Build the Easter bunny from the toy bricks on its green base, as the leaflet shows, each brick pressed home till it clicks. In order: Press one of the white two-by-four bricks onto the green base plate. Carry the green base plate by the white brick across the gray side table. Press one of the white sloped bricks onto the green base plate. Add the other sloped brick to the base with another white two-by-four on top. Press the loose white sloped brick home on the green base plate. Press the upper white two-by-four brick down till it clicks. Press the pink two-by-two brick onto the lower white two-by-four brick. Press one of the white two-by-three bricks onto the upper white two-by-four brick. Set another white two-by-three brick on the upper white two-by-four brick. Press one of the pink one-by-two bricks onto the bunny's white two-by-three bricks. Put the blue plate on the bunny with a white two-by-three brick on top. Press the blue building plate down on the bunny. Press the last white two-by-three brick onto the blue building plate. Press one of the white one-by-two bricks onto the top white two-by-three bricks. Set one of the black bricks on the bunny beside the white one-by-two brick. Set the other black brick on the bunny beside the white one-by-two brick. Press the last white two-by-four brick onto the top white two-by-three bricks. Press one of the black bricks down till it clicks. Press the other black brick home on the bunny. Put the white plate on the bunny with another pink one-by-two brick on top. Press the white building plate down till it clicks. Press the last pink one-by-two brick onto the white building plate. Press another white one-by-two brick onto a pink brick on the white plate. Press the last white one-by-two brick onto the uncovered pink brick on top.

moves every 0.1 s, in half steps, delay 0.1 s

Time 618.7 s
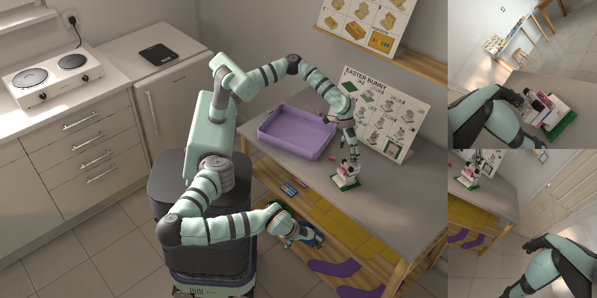C543 R550764424500600500600500508081t513490603i518589604m503590605e454718409 L616786547500600500464501593072t513503604i518419605m503418605e563723622

L497532500
L498534503
L500532503i501499500m501499501
L500528500
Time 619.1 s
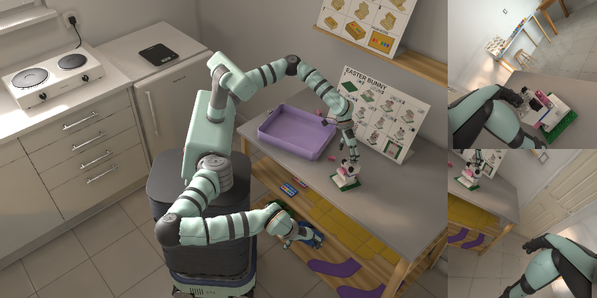C543 R549764424500600500600500508081t513490603i518589604m503590605e455717409 L616788546502600497464504593072t513503604i517419605m503418604e563724622

L500516500
L500500500i501499500
L500482500
L497470500m500499501
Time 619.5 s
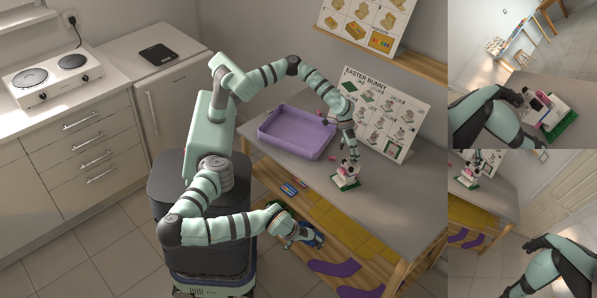C543 R550765423500600500600500508081t513490603i518589604m503590605e455718409 L616787546501600498464502593072t513503604i518419605m504419605e563724622

L494472501i501499500
Li500500501
hold
Li499501500m500500499
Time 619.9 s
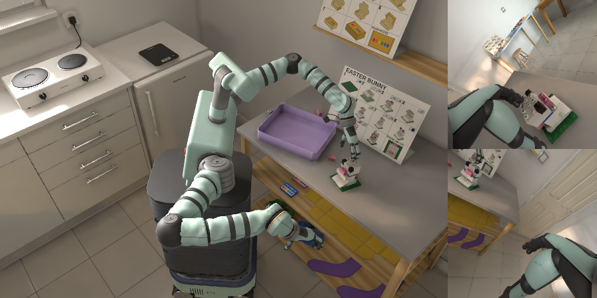C543 R550764423500600500600500508081t513490603i518589604m503590605e454718409 L616783546500600500464500593073t513503604i518417606m504418606e562721622

hold
hold
L478496506
L460496511
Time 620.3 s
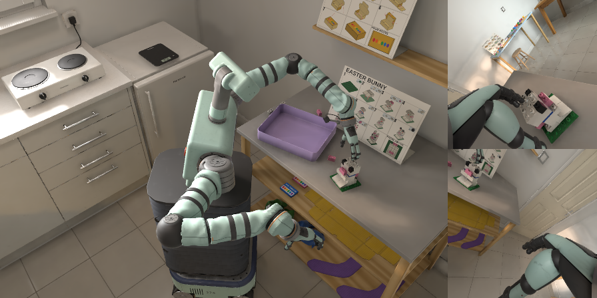C543 R550764423500600500600500508081t513490603i518589604m503590605e454718409 L616784546500600500464500593072t513503604i518419605m504418605e562721622

L456498513
L461500513e486486519
L477504508e493494510
L492510501e502502497
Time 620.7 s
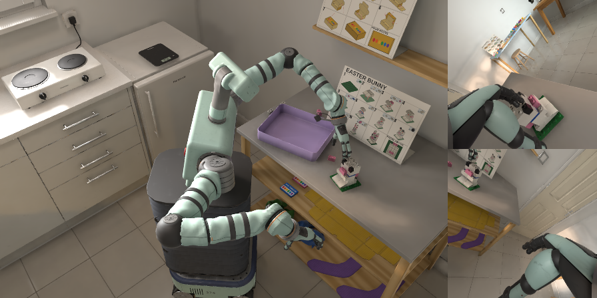C543 R550764423500600500600500508081t513490603i518589604m503590605e454718409 L607784549501600500464500593073t513503604i518419605m504418605e559718627

L497514500e504510498
L496516502e506512495
L498512503
L498506503
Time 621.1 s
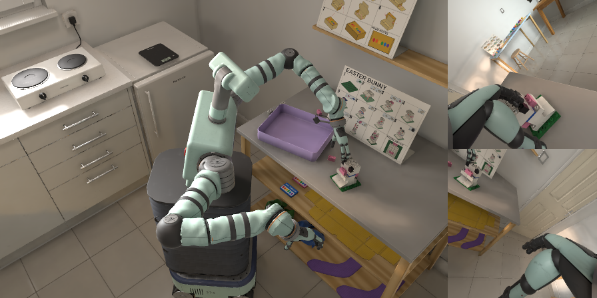C543 R550764423500600500600500508081t513490603i518589604m503590605e454718409 L607786549501600499464501593073t513503604i518419605m504418604e559719627

L499490502m499501501
L501476498m500502502
L508478479m500501501
L514490461
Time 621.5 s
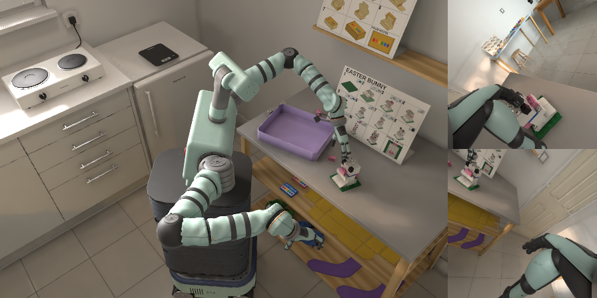C543 R551764423500600500600500508081t513490603i518589604m503590605e455717409 L608784548500600500464500593072t513503604i518419605m503418605e559718627

L517498453
L516500455
L510502473
L502506494
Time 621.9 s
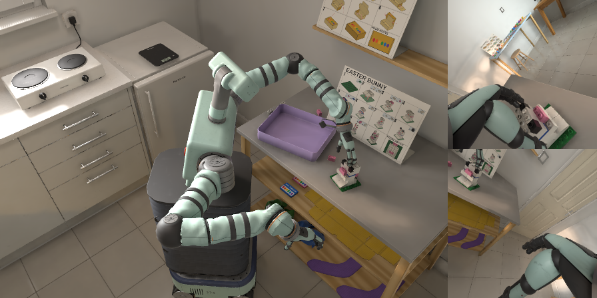C543 R550764423500600500600500508081t513490603i518589604m503590605e454717409 L611784538500600500464500593072t513503604i518419605m503418606e563719618

L498514503
L498516503
L498512503
L498508503
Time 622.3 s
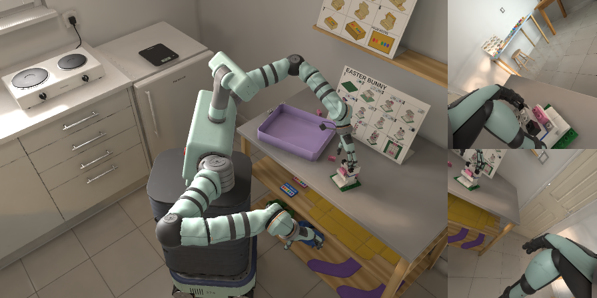C543 R550764423500600500600500508081t513490603i518589604m503590605e454717409 L611786538501600499464501593073t513503604i518419605m503418605e564721617

L499492502
L499478502
L499478502
hold
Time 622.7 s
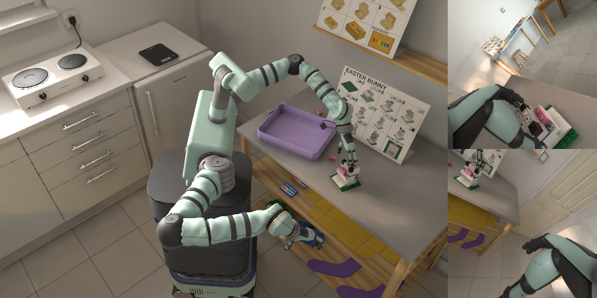C543 R551765423500600500600500508081t513490603i518589604m503590605e455717409 L612784538500600500464500593072t513503604i518419605m503418605e564720617

hold
hold
L498486503e500492497
L497472508e497486500
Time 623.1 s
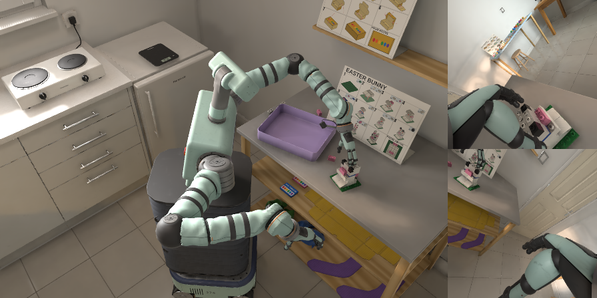C543 R550764423500600500600500508081t513490603i518589604m503590605e454717409 L611783538500600500464500593072t513503604i518419605m503418606e564719617

L487462525e485478521
L475458548
L462464576
L451478598
